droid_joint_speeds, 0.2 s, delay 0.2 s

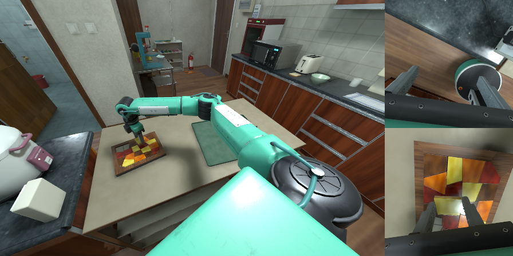R joints 80 23 -86 75 -99 88 131, 691 -114 901, 0 0 -100, -99 -17 0, 49. L joints 102 78 -92 109 96 -98 31, 498 465 1057, 0 0 -100, 0 -100 0, 110. Torso joints 630. Base. Head -37 42. Camera 122 -49 1427, 59 -45 -67, -61 -79 0

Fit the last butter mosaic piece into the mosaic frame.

[-0.04, -0.45, 0.02, -0.66, -0.02, -0.07, 0.26, 0.65, 0.00, 0.00, 0.00, 0.00, 0.00, 0.00, 0.01, 0.00, 0.000, 0.000, 0.000, 0.00, 0.00, 0.00]
